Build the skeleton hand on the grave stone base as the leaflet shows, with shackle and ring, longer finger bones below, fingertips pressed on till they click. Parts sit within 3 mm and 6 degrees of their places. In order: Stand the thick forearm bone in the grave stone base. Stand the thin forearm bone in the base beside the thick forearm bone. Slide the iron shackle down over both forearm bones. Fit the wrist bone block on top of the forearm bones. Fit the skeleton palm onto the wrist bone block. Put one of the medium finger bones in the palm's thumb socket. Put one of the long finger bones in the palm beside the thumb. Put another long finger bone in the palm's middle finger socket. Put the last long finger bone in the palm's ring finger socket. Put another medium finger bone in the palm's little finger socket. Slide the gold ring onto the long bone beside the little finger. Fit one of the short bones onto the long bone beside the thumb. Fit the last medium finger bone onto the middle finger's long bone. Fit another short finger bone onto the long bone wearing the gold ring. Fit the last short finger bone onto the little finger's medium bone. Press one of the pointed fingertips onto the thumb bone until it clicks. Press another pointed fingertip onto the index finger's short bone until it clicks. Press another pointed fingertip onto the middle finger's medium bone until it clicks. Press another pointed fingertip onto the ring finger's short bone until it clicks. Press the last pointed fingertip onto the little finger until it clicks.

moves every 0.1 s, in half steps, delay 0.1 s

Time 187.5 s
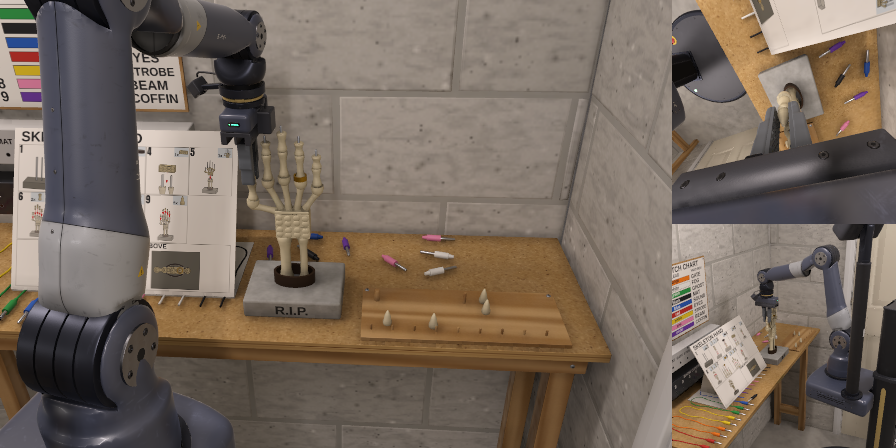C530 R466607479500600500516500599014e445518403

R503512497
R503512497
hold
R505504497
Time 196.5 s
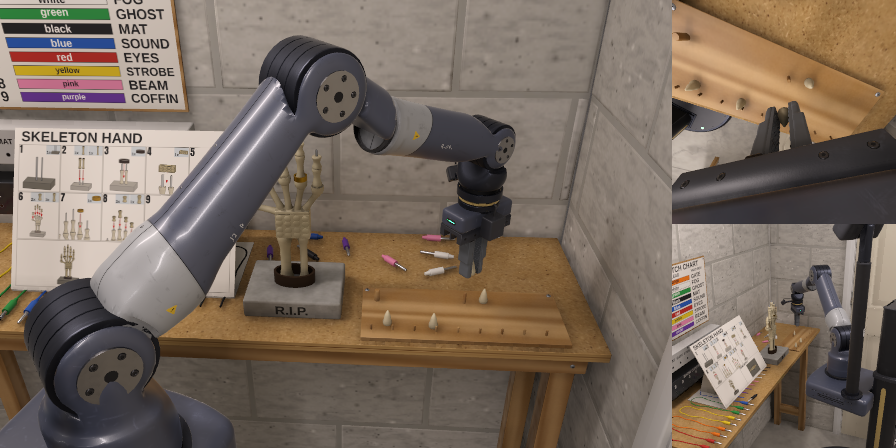C530 R556641464500600501582499557014e495549418

R432418510499488502500
R430418510499486502500
R427420511500486500500
R426422510498486499500
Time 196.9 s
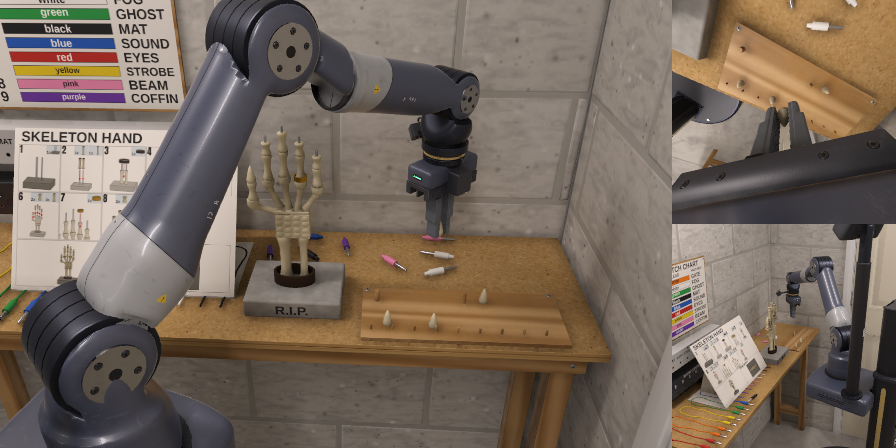C530 R541623466500600501577500564014e483536415

R425424512498486499500
R425426512499486502500
R423428512499486502500
R423428512500486500500
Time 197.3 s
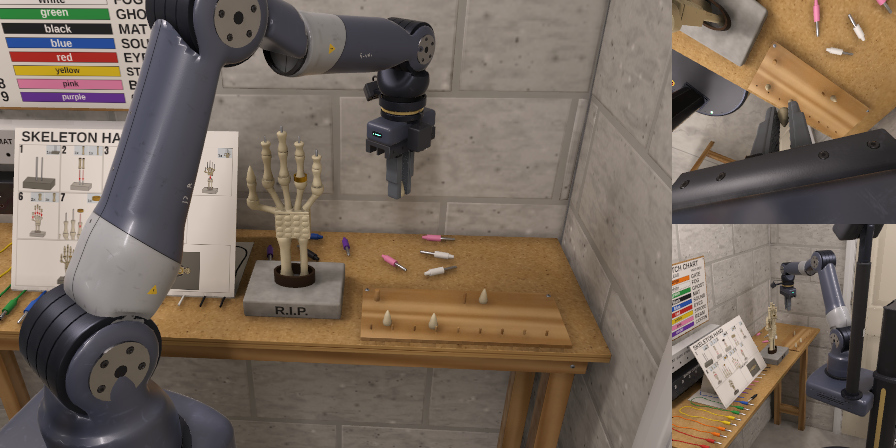C530 R525607469500600500570500572014e470527410

R419430512500486500500
R419432512500486500500
R419434512500486500500
R418436514499486502500
